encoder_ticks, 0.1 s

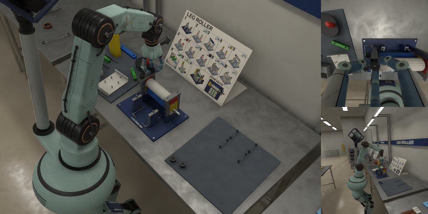R joints -15 8 106 -2 57 136, 411 111 1041, 0 0 -100, -50 -87 0, 23, tips 0 -19 145, 19 7 146, -16 12 146. Torso joints 257. Base. Camera -294 -781 2076, 43 50 -75, 76 -65 0
1876,2142,3256,2020,2698,3597,23,0,-19,145,19,7,146,-16,12,146,257,0,0,2048

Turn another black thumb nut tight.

1876,2141,3257,2020,2698,3600,27,0,-22,145,20,9,146,-18,13,146,257,0,0,2048
